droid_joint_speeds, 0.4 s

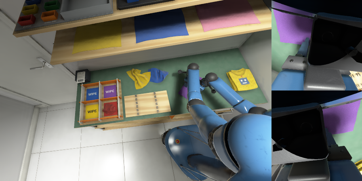R joints -26 12 77 2 -84 -18, 483 -9 19, 8 7 -99, 70 -72 1, 52. L joints -17 26 57 6 -85 -119, 545 52 19, -7 -8 -99, -70 71 0, 52. Torso joints 744. Base. Camera 112 444 1044, 39 6 -92, -11 -99 -11

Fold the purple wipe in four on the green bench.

[0.00, 0.01, -0.04, 0.00, 0.04, 0.00, 0.45, 0.00, 0.01, -0.04, 0.00, 0.03, 0.00, 0.45, 0.000, 0.000, 0.000, 0.000]
